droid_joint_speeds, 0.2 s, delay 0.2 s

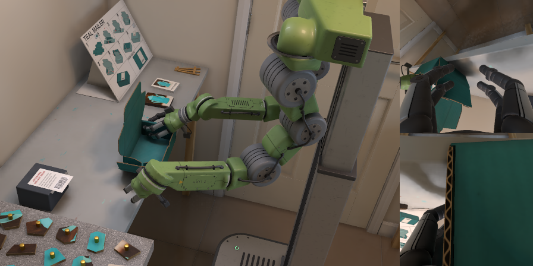R joints -21 -23 22 94 -9 -49 -50, 540 -84 32, 81 5 -58, -6 100 0, 4, tips 18 -12 147, 18 8 146, -18 9 146, -18 -11 146. L joints 33 -27 53 74 84 -122 -104, 447 241 64, 35 -56 -75, 56 77 -31, 46, tips 18 31 146, 18 -31 146, -18 -32 146, -18 30 146. Torso joints 732. Base. Camera 63 1290 1135, 16 -78 -61, -96 -26 7

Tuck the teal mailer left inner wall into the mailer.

[0.00, 0.00, 0.00, 0.00, 0.00, 0.00, 0.00, 1.00, 0.000, 0.000, 0.000, 0.000, 0.000, 0.000, 0.000, 0.000, 0.000, 0.000, 0.000, 0.000, -0.22, 0.15, 0.19, -0.40, 0.11, -0.03, 0.94, 0.58, 0.000, 0.000, 0.000, 0.000, 0.000, 0.000, 0.000, -0.006, 0.000, 0.000, 0.000, 0.000, 0.000, 0.000, 0.000, 0.00]
